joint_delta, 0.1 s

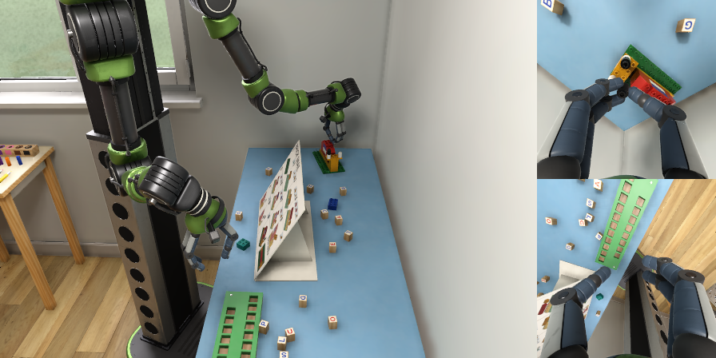R joints 34 -12 132 43 -109 114, 355 -321 1037, 1 0 -100, -64 -77 0, 43, tips 0 -31 145, 12 30 147, -12 30 147. L joints 50 19 70 -37 -99 -78, 348 630 884, 3 -2 -100, -90 43 -3, 3, tips 0 10 144, 12 -13 146, -12 -9 145. Torso joints 752. Base. Camera 796 -922 1693, -37 76 -53, 91 42 -3

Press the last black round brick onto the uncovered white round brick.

R501499501500500500501t500500500i500501500m500501500 L476528439509519532497t500493497i500508497m500504499 B500500500
